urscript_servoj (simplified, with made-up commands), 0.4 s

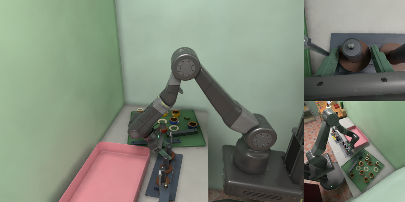R joints -9 53 86 3 82 3, 430 6 61, -65 -5 -76, -8 100 0, 58. Torso joints 431. Base. Camera 313 818 795, 21 -86 -48, -97 -22 -3
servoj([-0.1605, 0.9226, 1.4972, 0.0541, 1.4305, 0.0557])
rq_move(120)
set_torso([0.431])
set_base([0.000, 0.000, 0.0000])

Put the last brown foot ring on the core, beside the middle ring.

servoj([-0.1605, 0.9516, 1.4975, 0.0543, 1.3982, 0.0543])
rq_move(143)
